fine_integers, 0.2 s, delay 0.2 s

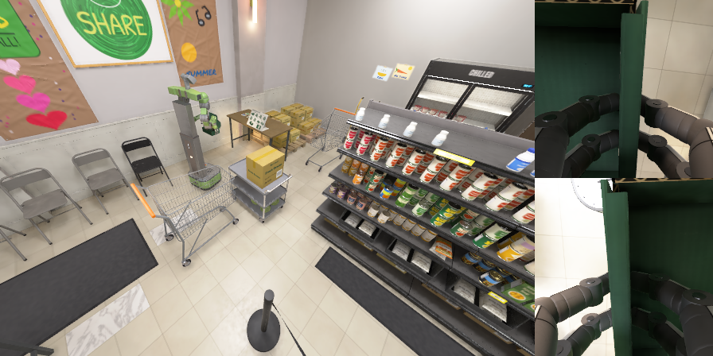R 348 -45 68, 0 0 -100, 16 99 0, 4, tips 18 -11 144, 18 9 144, -18 10 144, -18 -10 144. L 383 191 66, 0 0 -100, 15 99 0, 5, tips 18 12 145, 18 -9 144, -18 -9 143, -18 11 145. Base. Camera -1614 -2108 1438, 68 36 -64, 51 -86 5
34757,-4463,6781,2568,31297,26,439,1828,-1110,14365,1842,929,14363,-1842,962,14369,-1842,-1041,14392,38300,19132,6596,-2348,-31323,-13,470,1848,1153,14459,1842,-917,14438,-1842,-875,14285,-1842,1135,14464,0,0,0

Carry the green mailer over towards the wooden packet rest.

34783,-4526,6771,2587,31308,30,0,1836,-191,13940,1942,-258,13828,-1742,-728,13481,-1742,362,13715,38339,19154,6604,-2337,-31329,1,0,1849,446,14155,1842,86,13951,-1842,815,13302,-1842,-165,13956,10511,324,190
